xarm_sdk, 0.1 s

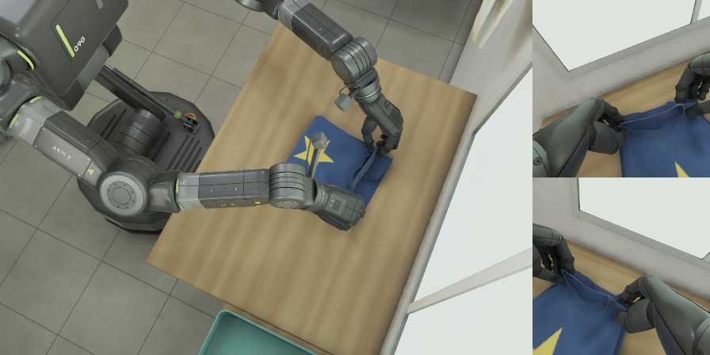R 731 -54 41, -1 34 -94, 100 2 0, 2, tips 16 41 123, 21 58 125, 4 58 125, -13 55 122, -28 57 109. L 737 84 41, 1 -35 -94, -100 -3 0, 0, tips 16 -45 122, 22 -59 126, 4 -57 125, -12 -55 122, -27 -57 109. Base. Camera 754 -412 1074, -18 30 -94, 89 45 -3
right.set_servo_cartesian([731.0, -54.1, 40.6, 179.9, -19.8, 91.4])
right.set_gripper_position(14)
right.move_thumb(16.1, 41.2, 122.7)
right.move_index(20.6, 57.9, 125.3)
right.move_middle(3.9, 57.6, 125.1)
right.move_ring(-12.7, 55.1, 121.6)
right.move_little(-27.5, 57.4, 109.2)
left.set_servo_cartesian([737.0, 83.7, 40.8, 179.8, -20.3, -88.5])
left.set_gripper_position(0)
left.move_thumb(16.3, -44.5, 121.9)
left.move_index(22.0, -59.4, 125.8)
left.move_middle(4.3, -56.6, 124.8)
left.move_ring(-12.1, -55.0, 121.7)
left.move_little(-27.3, -57.4, 109.1)
base.move(0.0, 0.0, 0.0)

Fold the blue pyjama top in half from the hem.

right.set_servo_cartesian([734.0, -54.1, 39.9, 179.2, -19.7, 91.7])
right.set_gripper_position(106)
right.move_thumb(15.0, 31.7, 124.8)
right.move_index(21.0, 61.1, 125.3)
right.move_middle(3.9, 61.2, 125.1)
right.move_ring(-12.7, 61.1, 121.6)
right.move_little(-27.5, 63.3, 109.3)
left.set_servo_cartesian([740.6, 83.8, 40.5, 180.9, -20.1, -88.9])
left.set_gripper_position(113)
left.move_thumb(14.8, -30.5, 124.6)
left.move_index(20.6, -61.2, 125.3)
left.move_middle(4.2, -61.1, 125.3)
left.move_ring(-12.1, -61.0, 121.7)
left.move_little(-27.3, -63.3, 109.1)
base.move(-0.2, 0.0, 0.0)
